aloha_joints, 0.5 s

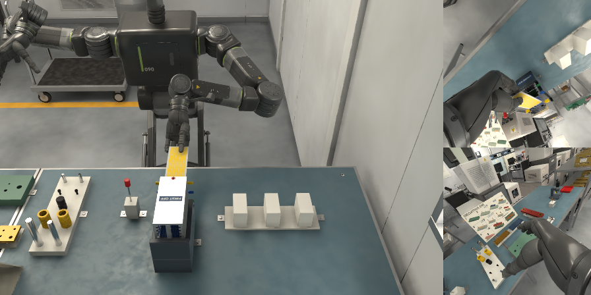R joints 88 102 -38 136 -104 83 -63, 377 -396 343, 69 36 -62, 44 -90 -2, 96, tips 15 -12 123, 21 106 124, 4 106 125, -13 107 122, -28 104 102. L joints 76 33 -72 125 27 -96 -103, 533 100 160, 100 -3 -1, 1 2 100, 0, tips 16 -43 124, 22 -54 125, 5 -55 126, -13 -56 122, -27 -57 110. Torso joints 228. Base. Camera 1498 210 966, -77 1 -64, 2 100 -1
[1.330, 0.579, -1.264, 2.186, 0.475, -1.667, -1.794, 0.00, 0.016, -0.043, 0.124, 0.022, -0.054, 0.125, 0.005, -0.055, 0.126, -0.013, -0.056, 0.122, -0.027, -0.057, 0.110, 1.532, 1.776, -0.666, 2.380, -1.811, 1.442, -1.091, 1.00, 0.015, -0.012, 0.123, 0.021, 0.106, 0.124, 0.004, 0.106, 0.125, -0.013, 0.107, 0.122, -0.028, 0.104, 0.102, 0.228, 0.000, 0.000, 0.000]

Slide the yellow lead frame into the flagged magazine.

[1.351, 0.557, -1.266, 2.045, 0.476, -1.572, -1.859, 0.01, 0.017, -0.058, 0.118, 0.020, -0.044, 0.120, 0.004, -0.052, 0.124, -0.013, -0.055, 0.122, -0.028, -0.058, 0.110, 1.532, 1.776, -0.667, 2.379, -1.811, 1.442, -1.091, 1.00, 0.015, -0.012, 0.123, 0.021, 0.106, 0.124, 0.004, 0.106, 0.125, -0.013, 0.107, 0.122, -0.028, 0.104, 0.102, 0.228, 0.000, 0.000, 0.000]
